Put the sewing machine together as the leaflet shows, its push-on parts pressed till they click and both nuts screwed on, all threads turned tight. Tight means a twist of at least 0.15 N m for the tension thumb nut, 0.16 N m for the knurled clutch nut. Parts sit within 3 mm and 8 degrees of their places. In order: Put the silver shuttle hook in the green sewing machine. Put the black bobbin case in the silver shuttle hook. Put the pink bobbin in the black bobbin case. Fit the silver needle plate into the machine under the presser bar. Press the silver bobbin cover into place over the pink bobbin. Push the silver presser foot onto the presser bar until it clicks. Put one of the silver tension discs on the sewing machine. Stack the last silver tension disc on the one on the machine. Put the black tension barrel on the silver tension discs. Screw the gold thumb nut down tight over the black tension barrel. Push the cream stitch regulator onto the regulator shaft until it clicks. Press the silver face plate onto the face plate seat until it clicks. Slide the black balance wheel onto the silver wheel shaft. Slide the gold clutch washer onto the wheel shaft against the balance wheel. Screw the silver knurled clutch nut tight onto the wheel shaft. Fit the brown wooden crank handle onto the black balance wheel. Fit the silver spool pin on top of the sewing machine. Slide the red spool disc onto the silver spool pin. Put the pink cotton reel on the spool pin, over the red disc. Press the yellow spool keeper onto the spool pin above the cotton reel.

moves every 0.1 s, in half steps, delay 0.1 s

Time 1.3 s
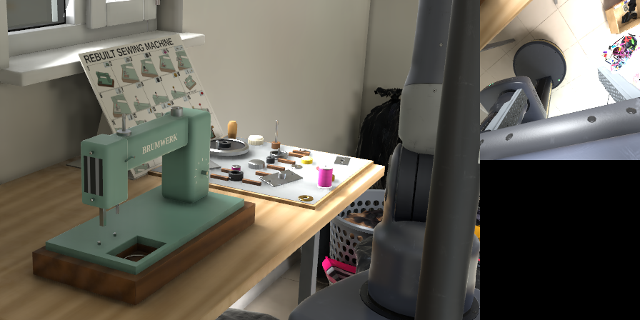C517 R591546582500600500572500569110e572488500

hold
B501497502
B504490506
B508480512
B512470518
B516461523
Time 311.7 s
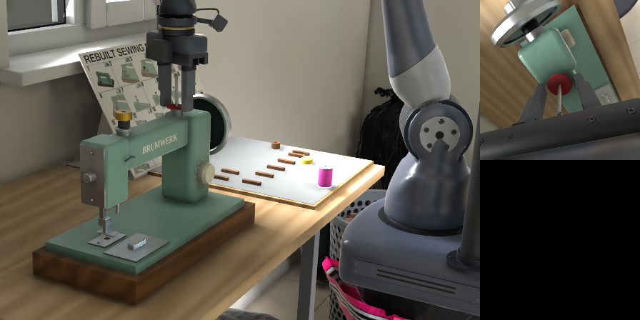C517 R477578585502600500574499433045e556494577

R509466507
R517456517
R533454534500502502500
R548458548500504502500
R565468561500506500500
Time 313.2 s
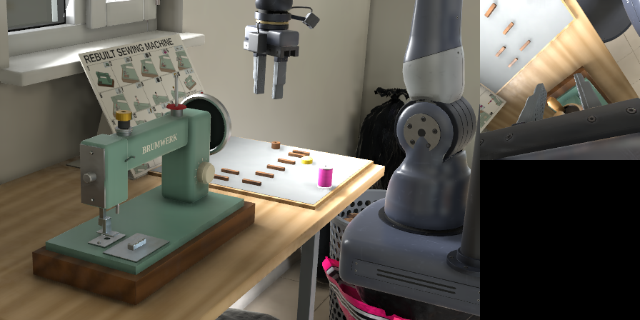C517 R521580623499600499562499422045e583488578

R573566556502508500500
R573568556500506498500
R571566555502506498500
R566568553502506498500
R564570551
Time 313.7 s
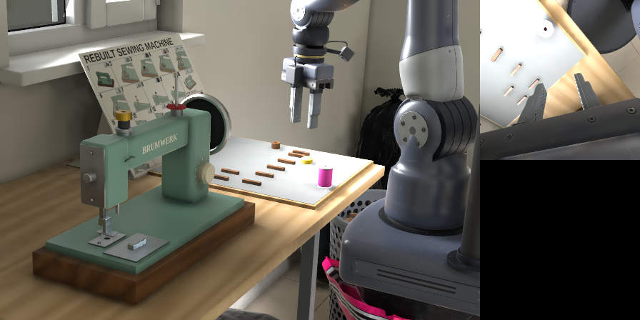C517 R538597637499600498557499418045e581489586

R554568544502502500500
R539560533502502500500
R524546520
R511530511
R504514504
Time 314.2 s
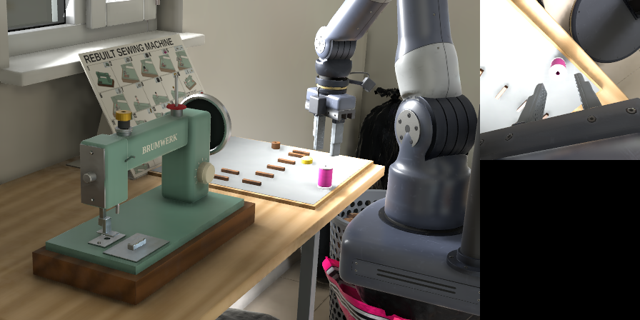C517 R552614649499600499554500416045e577492600

hold
hold
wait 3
R498500500
hold
hold
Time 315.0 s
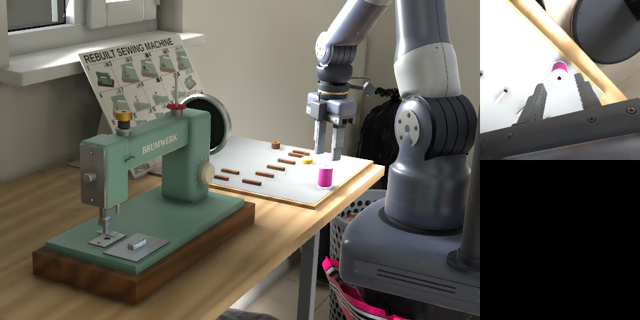C517 R553617649500600500555500416045e576493602

hold
R500508498
R500520498
R500532500
R500538500
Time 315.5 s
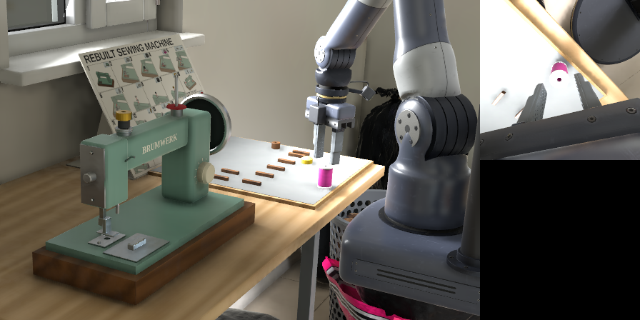C517 R553619649500600500555500416045e576494603

R502536500
R502530500
R500520500
R500512500
hold
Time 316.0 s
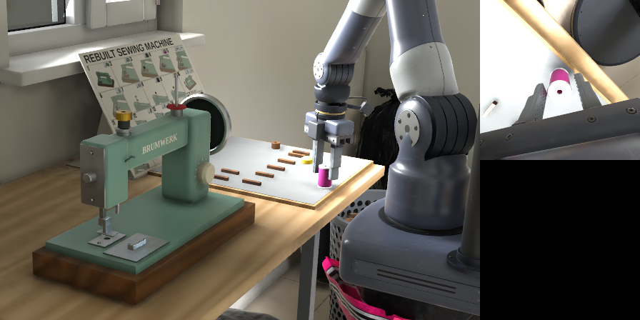C517 R553628649500600499555500416045e572497610

hold
R500498500500500498460
R500500500500500498460
R500500498500500500460
R502500498500500500466
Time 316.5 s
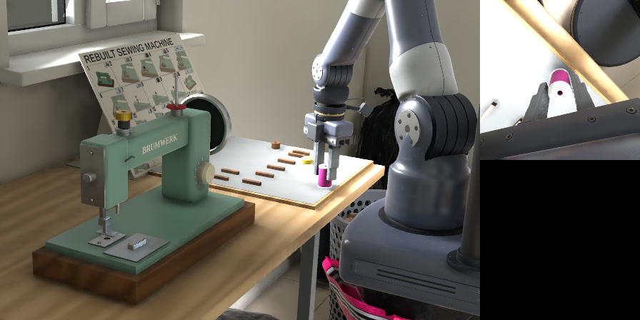C517 R552629650500600499555499416030e572498611

hold
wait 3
R500492500
R498482498
R487466491
R477452484
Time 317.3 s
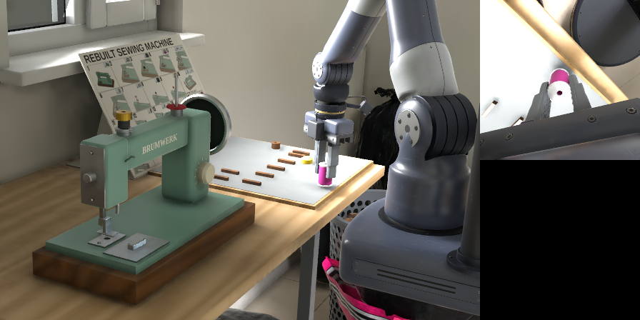C517 R552627649501600499554499416029e572497609

R464438473
R453428464
R446424456500496500500
R442422454500492500500
R442422454498488500500
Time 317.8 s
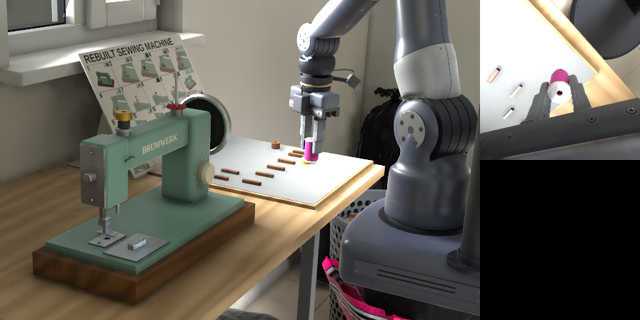C517 R542610641501600500555500417029e576491593

R442422454498482500500
R442424452498478500500
R442424452498476498500
R442426452498476498500
R440426453498476500500
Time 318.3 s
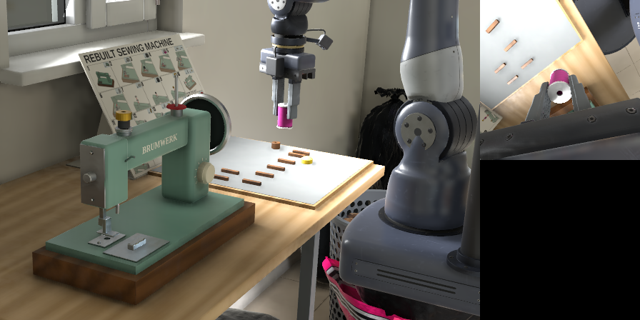C517 R526588628502600500569499427029e581488581

R440426451498476500500
R438426449498478500500
R438428449498480502500
R438432449498482502500
R435432445500484502500
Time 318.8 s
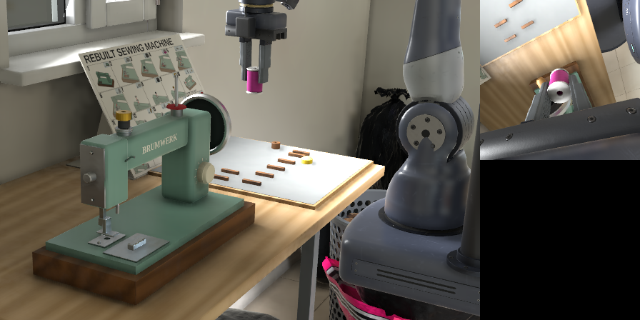C517 R510568614502600500582498443029e582488578

R435436445500488502500
R433442443498490502500
R431448439498492502500
R429462437
R429480439
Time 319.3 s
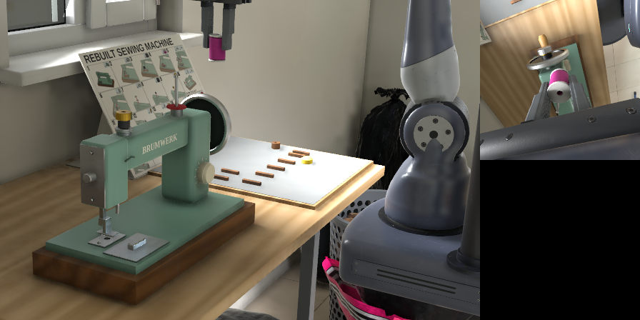C517 R494553600501600500588499453029e573489578

R438504447
R450520458
R470524474
R485520489
R496510498
